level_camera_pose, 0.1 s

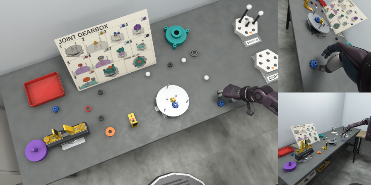R 395 1140 352, 0 100 0, -89 0 46, 30, tips 12 18 105, 20 61 105, 5 61 105, -8 34 56, -18 33 50. Base. Camera 1207, 0 95 32, 100 0 0
R599785338500600500411500546030t500500500i500500500m500500500r500500500l500500500 B500500500

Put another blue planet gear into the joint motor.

R599790337500600500410500545030t500500499
